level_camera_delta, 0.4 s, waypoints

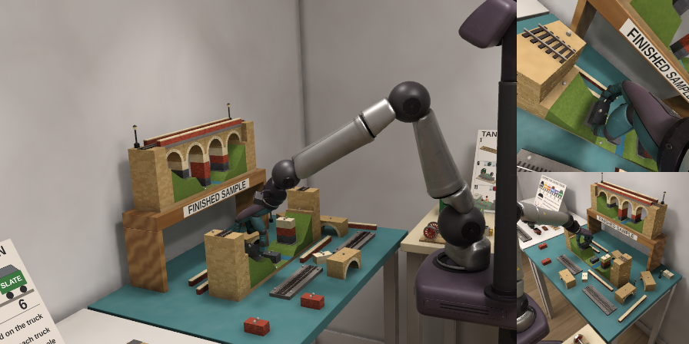R -55 554 1489, 0 100 0, -86 0 51, 45, tips 14 16 124, 24 76 126, 6 76 125, -10 43 56, -22 41 51. Camera 643, -1 23 97, 100 6 0

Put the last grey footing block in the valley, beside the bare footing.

R500506501499502500485t501514498i499492499m500494498r500500500l501500501
